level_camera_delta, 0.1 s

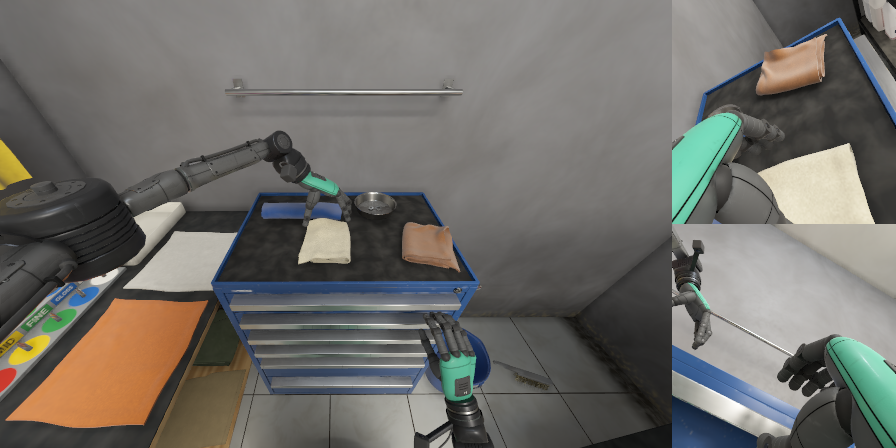R 210 507 266, -21 2 98, 0 -100 2, 52, tips 15 13 124, 21 80 125, 4 80 125, -13 81 122, -27 83 109. L -24 359 484, 2 100 -8, -97 0 -25, 96, tips 15 11 123, 21 -104 125, 4 -104 125, -13 -105 122, -28 -103 103. Base. Head 0 36. Camera 580, 0 61 79, 100 0 0

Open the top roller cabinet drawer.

R500500499499500500501t500500500i500500500m500501500r500500500l500500499 L500500499500500500500i500500500m500500500r500500500l500500500 B500500500 E499500
